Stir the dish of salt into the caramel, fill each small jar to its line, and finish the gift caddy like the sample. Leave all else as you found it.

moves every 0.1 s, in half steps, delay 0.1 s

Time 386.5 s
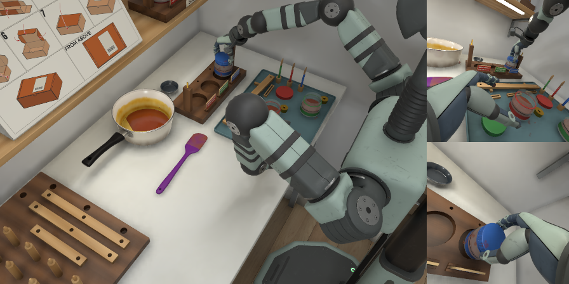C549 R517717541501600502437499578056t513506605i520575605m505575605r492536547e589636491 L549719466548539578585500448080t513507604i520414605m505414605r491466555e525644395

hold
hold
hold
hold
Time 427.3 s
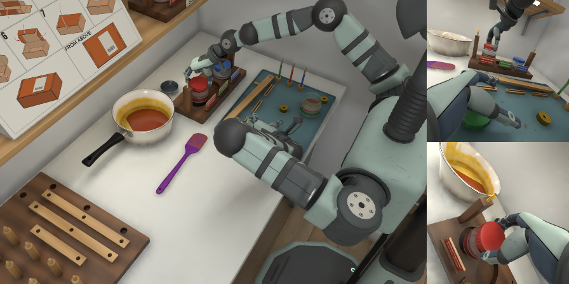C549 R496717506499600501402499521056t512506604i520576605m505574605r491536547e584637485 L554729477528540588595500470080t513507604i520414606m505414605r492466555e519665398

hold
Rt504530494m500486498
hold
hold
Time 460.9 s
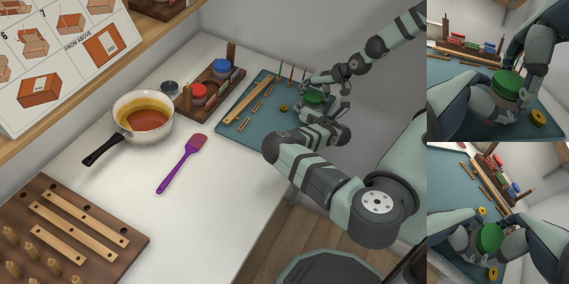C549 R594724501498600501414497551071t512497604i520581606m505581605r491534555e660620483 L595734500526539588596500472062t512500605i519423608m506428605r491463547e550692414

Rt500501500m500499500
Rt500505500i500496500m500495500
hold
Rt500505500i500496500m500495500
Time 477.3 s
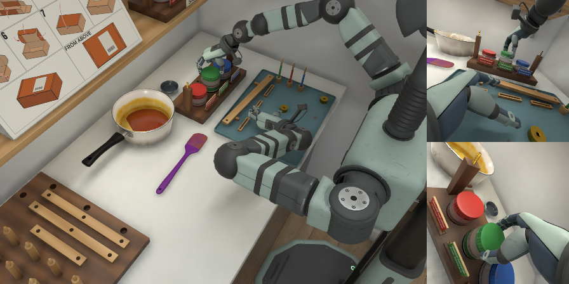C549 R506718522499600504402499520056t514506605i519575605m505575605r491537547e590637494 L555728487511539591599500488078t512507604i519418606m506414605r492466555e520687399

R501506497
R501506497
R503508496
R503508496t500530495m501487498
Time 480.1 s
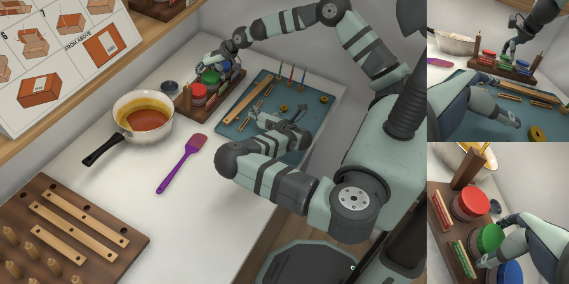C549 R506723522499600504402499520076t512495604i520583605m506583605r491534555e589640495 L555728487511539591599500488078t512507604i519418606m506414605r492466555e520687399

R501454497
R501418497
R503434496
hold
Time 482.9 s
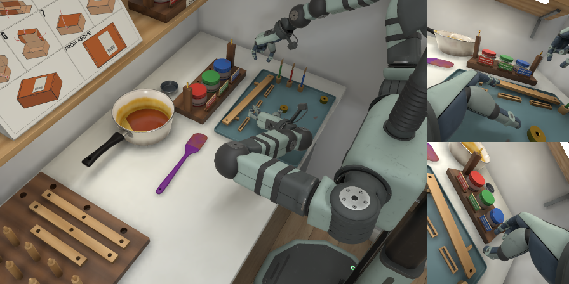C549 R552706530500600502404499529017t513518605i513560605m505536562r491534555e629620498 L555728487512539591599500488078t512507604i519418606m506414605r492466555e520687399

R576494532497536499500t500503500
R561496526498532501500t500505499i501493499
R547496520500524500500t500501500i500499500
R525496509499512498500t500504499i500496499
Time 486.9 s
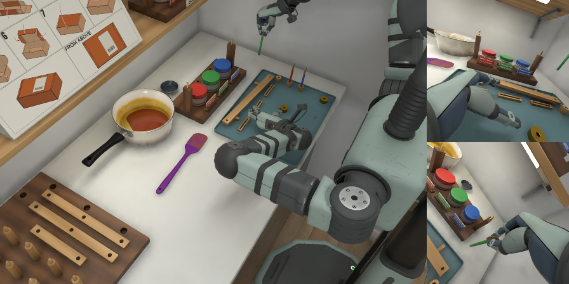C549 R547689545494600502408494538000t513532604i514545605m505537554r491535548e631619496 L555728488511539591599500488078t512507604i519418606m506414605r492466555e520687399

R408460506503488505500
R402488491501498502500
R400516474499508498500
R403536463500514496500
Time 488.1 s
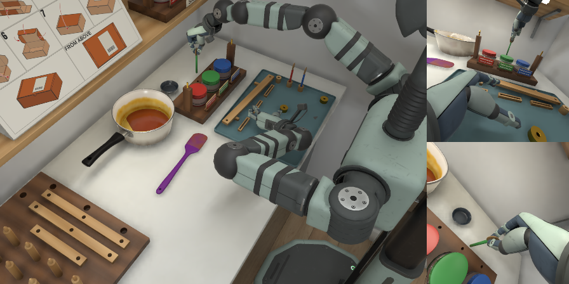C549 R491704530501600500414501552000t513532604i514544605m505538553r491536547e579644486 L555728487511539591599500488078t512507604i519418606m506414605r492466555e520687399

R504516498501500502500
R504504498
hold
hold
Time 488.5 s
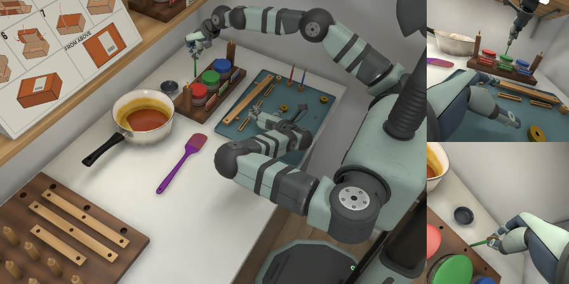C549 R491707530500600500415500552000t513532604i514544605m505538553r491536547e577646486 L555728487511539591599500488078t512507604i519418606m506414605r492466555e520687399

R506502494
R512504493
R514506493
R514506493
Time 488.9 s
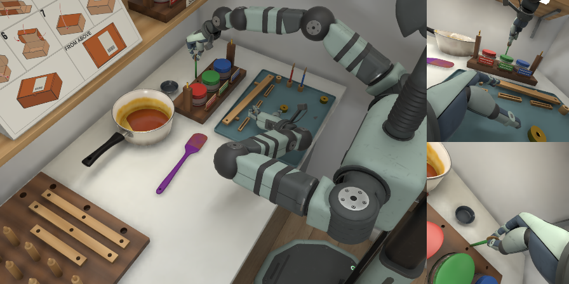C549 R492708530500600500415500552000t513532604i514544605m505538553r491536547e578645486 L555728487511539591599500488078t512507604i519418606m506414605r492466555e520687399

hold
hold
hold
R502500495
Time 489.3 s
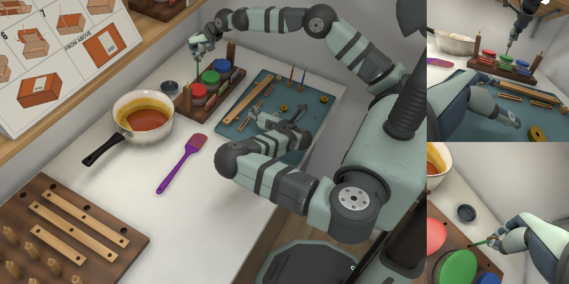C549 R493709529500600500415500552000t513532604i514544605m505538553r491536547e579644486 L555728487512539591599500488078t512507604i519418606m506414605r492466555e520687399

R504500491
R504500491
R504502495
R502504499
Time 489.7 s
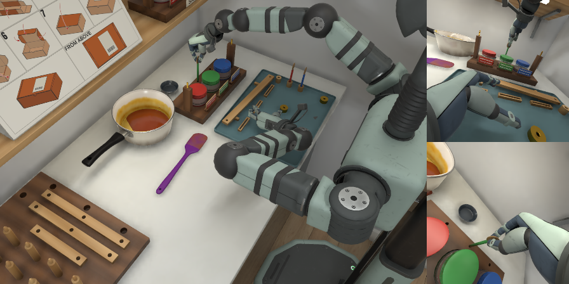C549 R494709528500600500415500552000t513532604i514544605m505538553r491536547e579643486 L555728487511539591599500488078t512507604i519418606m506414605r492466555e520687399

hold
R501502497
R501502497
hold
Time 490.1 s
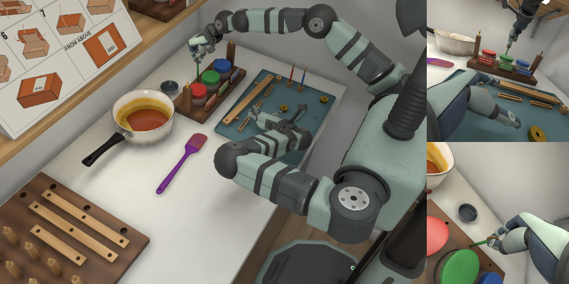C549 R494710529500600500415500552000t513532604i514544605m505538553r491536547e579644486 L555728487511539591599500488078t512507604i519418606m506414605r492466555e520687399

R502500499
R502502499
R501504502
R501504502
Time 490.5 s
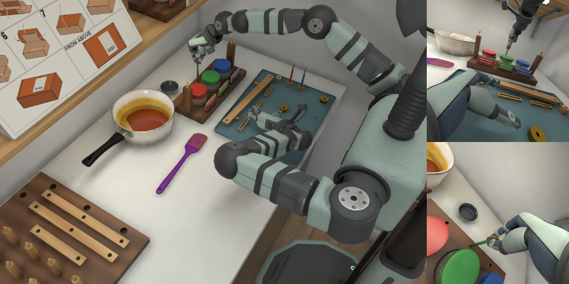C549 R493711529500600500415500552000t513532604i514544605m505538553r491536547e579644486 L555728487511539591599500488078t512507604i519418606m506414605r492466555e520687399

hold
R501502497
R503502496
hold
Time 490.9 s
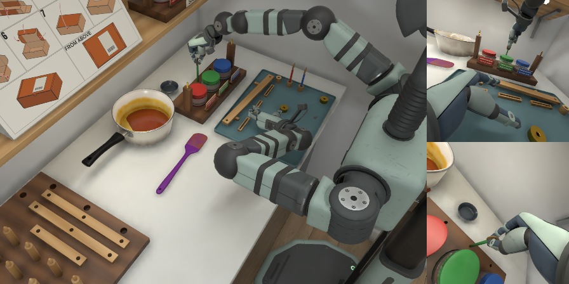C549 R493712529500600500415500552000t513532604i514544605m505538553r491536547e578645487 L555728487511539591599500488078t512507604i519418606m506414605r492466555e520687399

hold
hold
R501500497
R501504497
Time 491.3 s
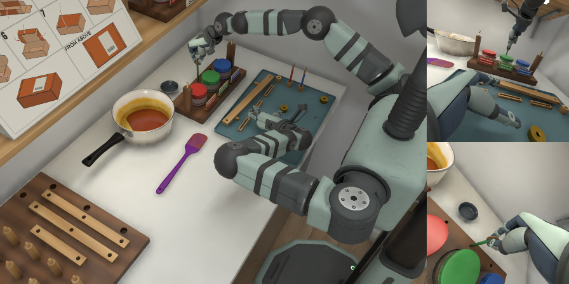C549 R493712529500600500415500552000t513532604i514544605m505538553r491536547e578645487 L555728487511539591599500488078t512507604i519418606m506414605r492466555e520687399

R503508496
R503508496
R503508496
R502508495
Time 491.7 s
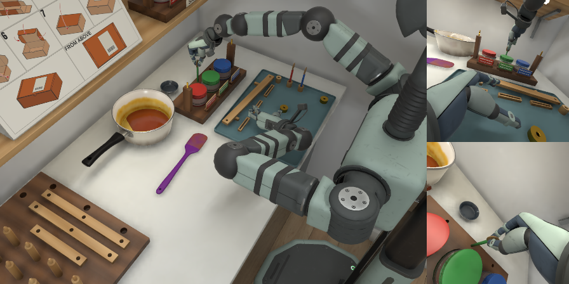C549 R493714529500600500415500552000t513532604i514544605m505538553r491536547e578646487 L555728487511539591599500488078t512507604i519418606m506414605r492466555e520687399

R502506495
hold
hold
hold
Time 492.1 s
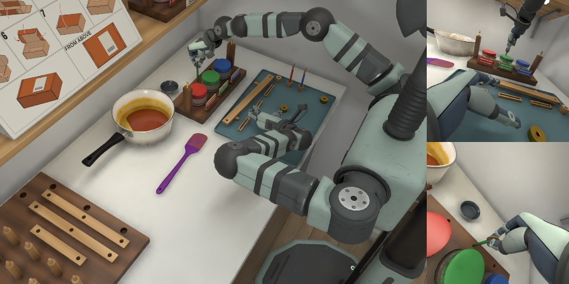C549 R493715529500600500415500552000t513532604i514544605m505538553r491536547e578647487 L555728487511539591599500488078t512507604i519418606m506414605r492466555e520687399

hold
R502502499
hold
hold
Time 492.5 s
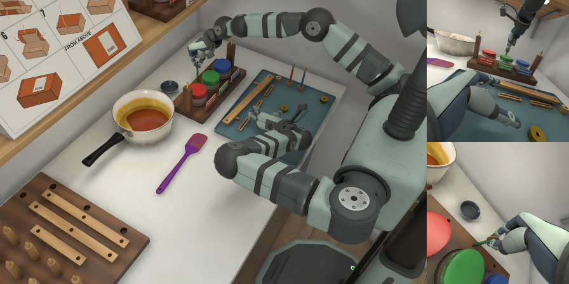C549 R493715529500600500415500552000t513532604i514544605m505538553r491536547e578647487 L555728487511539591599500488078t512507604i519418606m506414605r492466555e520687399

R501498497
hold
hold
hold
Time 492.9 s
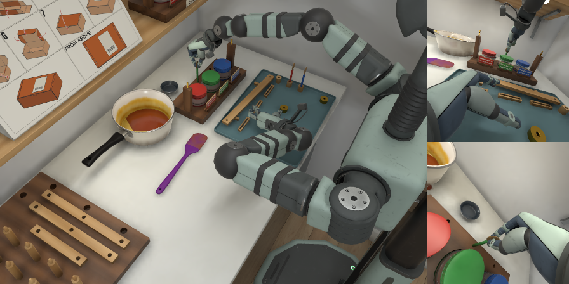C549 R493715529500600500415500552000t513532604i514544605m505538553r491536547e578647487 L555728487511539591599500488078t512507604i519418606m506414605r492466555e520687399

hold
hold
Rt501506498i501495498
Rt500501500i500499500
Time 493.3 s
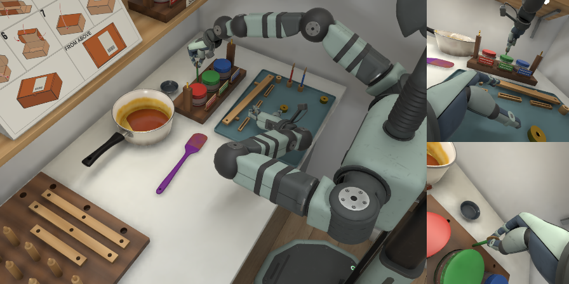C549 R493715529500600500415500552000t513532604i514544605m505538553r491536547e578647487 L555728487511539591599500488078t512507604i519418606m506414605r492466555e520687399

Rt500499500i500501500
hold
Rt500499500i500501500
Rt500499500i500501500
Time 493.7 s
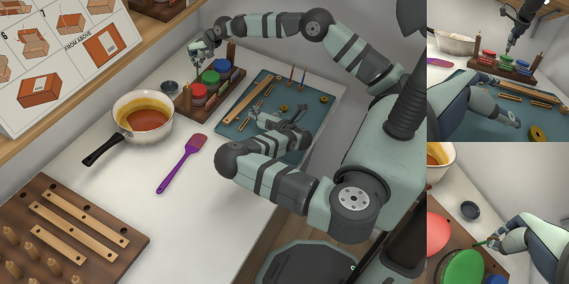C549 R493715529500600500415500552000t512530605i514546606m505538553r491536547e578647487 L555728487511539591599500488078t512507604i519418606m506414605r492466555e520687399

Rt500496500i499504500
Rt500493500i499509500m500500503r500499503
Rt500493500i499509500m500500504r500498505
Rt500496500m500498505r500498505
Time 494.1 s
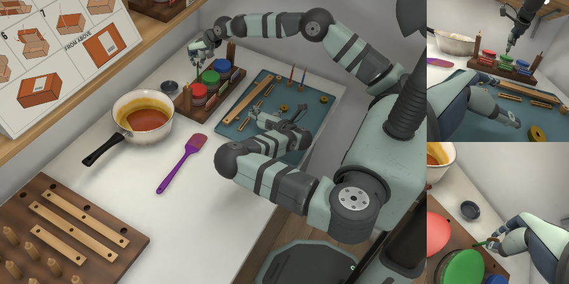C549 R493716529500600500415500552006t512525605i513551606m505538554r491535549e578647487 L555728487511539591599500488078t512507604i519418606m506414605r492466555e520687399

Rm500499505r500499505
Rm500501503
Ri500501500m500501503
Rm500500502r500500501
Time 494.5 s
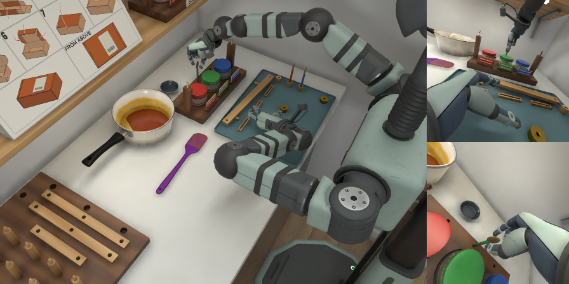C549 R493715529500600500415500552011t512523605i513556606m505537560r491533554e578647487 L555728487511539591599500488078t512507604i519418606m506414605r492466555e520687399

Rm500500502
hold
Rm500500501
hold
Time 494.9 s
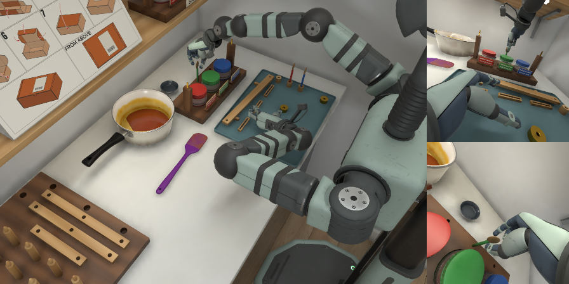C549 R493715529500600500415500552011t512523605i513556606m505537562r491533555e578647487 L555728487511539591599500488078t512507604i519418606m506414605r492466555e520687399

hold
hold
hold
R503496496
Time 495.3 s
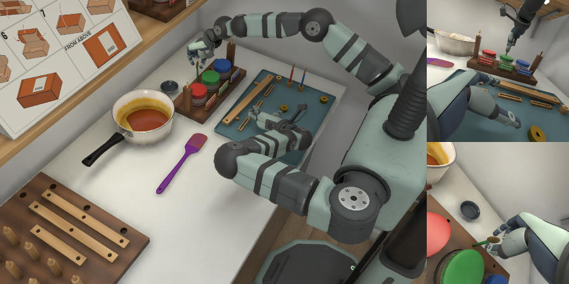C549 R493715529500600500415500552011t512523605i513556606m505537562r491533555e578647487 L555728487511539591599500488078t512507604i519418606m506414605r492466555e520687399

hold
hold
R504498498
hold
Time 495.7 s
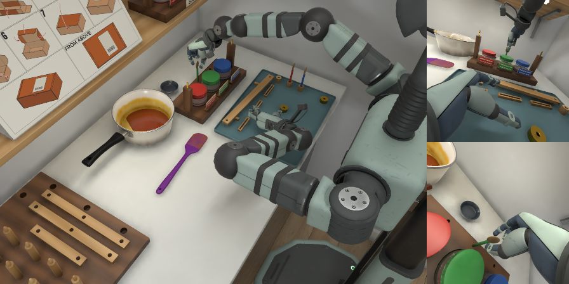C549 R493715529500600500415500552011t512523605i513556606m505537562r491533555e578647487 L555728487511539591599500488078t512507604i519418606m506414605r492466555e520687399

R503496496
R503476496
R504452498
R530444498
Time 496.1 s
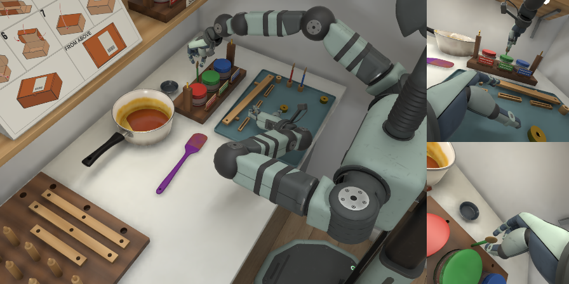C549 R493712529500600500415500552011t512523605i513556606m505537562r491533555e578646487 L555728488511539591599500488078t512507604i519418606m506414605r492466555e520687399

R564452498500498500500
R593470501500496500500
R606488500500496500500
R608500499499496498500
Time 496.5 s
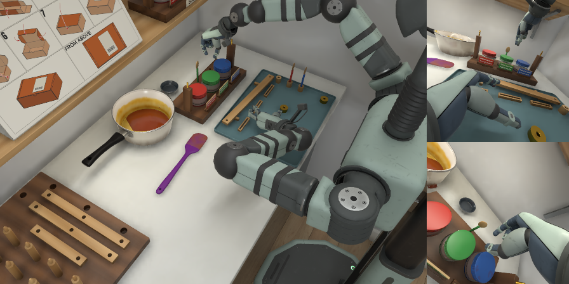C549 R508704530500600501414500551011t512523605i513556606m505537562r491533555e589632489 L555728487512539591599500488078t512507604i519418606m506414605r492466555e520687399

R607502498497496499500
R606502498499496498500
R607502498499496498500
R607500498
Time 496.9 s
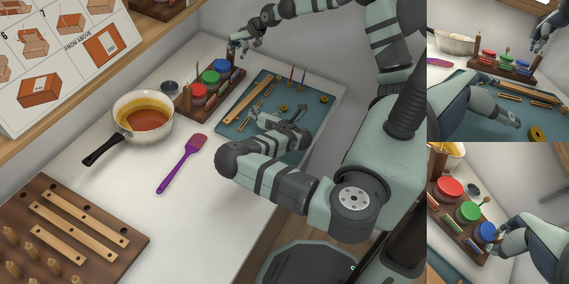C549 R531705530500600500412500548011t512523605i513556606m505537562r491533555e607622493 L555728488512539591599500488078t512507604i519418606m506414605r492466555e520687399

R609500501
R607500502500504500500
R607500502500506500500
R603500502500508500500
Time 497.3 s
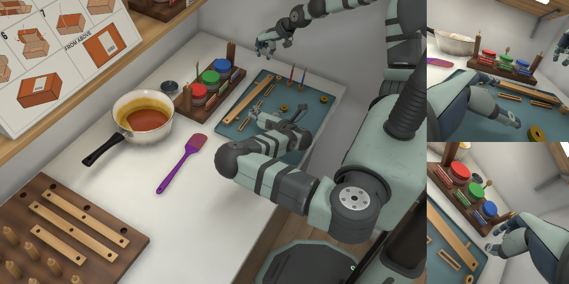C549 R554705531500600500413500549011t512523605i513556606m505537562r491533555e627617494 L555728488512539591599500488078t512507604i519418606m506414605r492466555e520687399

R598502500500508500500e540474465
R589500501499506498500e487456437
R575496501501506497500e464458436
R549496499e470478461
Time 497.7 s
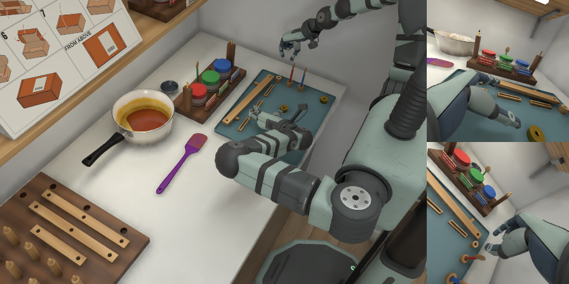C549 R574706532500600500415500553011t512523605i513556606m505537562r491533555e636612487 L555728488511539591599500488078t512507604i519418606m506414605r492466555e520687399

R522498499500502500500e487494489
hold
hold
hold
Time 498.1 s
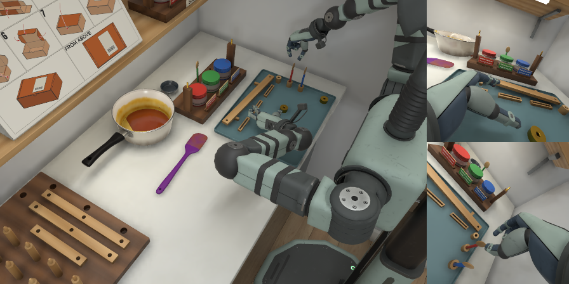C549 R579706533500600500416500555011t512523605i513556606m505537562r491533555e633609481 L555728488511539591599500488078t512507604i519418606m506414605r492466555e520687399

hold
hold
R498496496
R498498496
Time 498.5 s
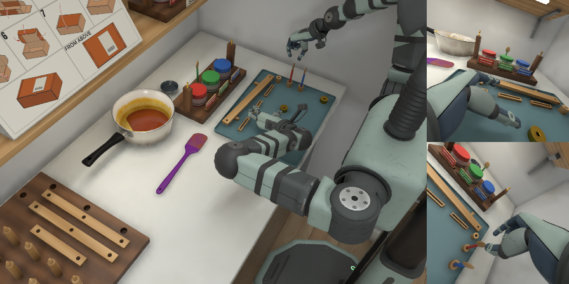C549 R578705532500600500416500555011t512523605i513556606m505537562r491533555e633609481 L555728487512539591599500488078t512507604i519418606m506414605r492466555e520687399

hold
hold
R501502497
R505526497e473508512
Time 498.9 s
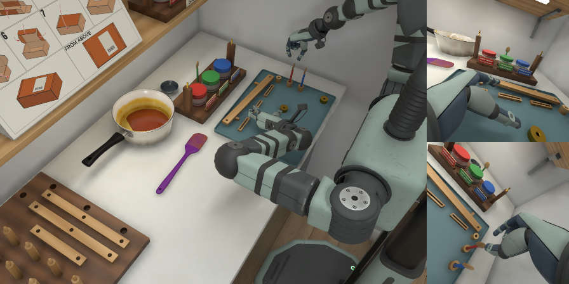C549 R578706532500600500416500555011t512523605i513556606m505537562r491533555e633609481 L555728487511539591599500488078t512507604i519418606m506414605r492466555e520687399

R510550497e450516522
R508550498e447518524
R504538498501500502500e455516517
R501518497
